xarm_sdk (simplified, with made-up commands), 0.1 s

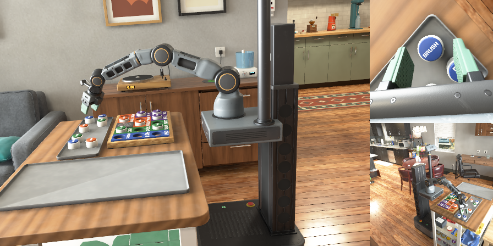R 738 -183 878, 41 -30 -86, -58 -81 1, 58. Base. Camera 337 1562 1291, -4 -96 -29, -100 6 -7
arm.set_servo_cartesian([737.8, -183.4, 878.0, 179.5, -30.9, -35.5])
arm.set_gripper_position(522)
base.move(0.0, 0.0, 0.0)

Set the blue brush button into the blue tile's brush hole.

arm.set_servo_cartesian([749.6, -187.2, 873.4, 180.0, -31.9, -32.0])
base.move(0.1, 0.0, 0.0)
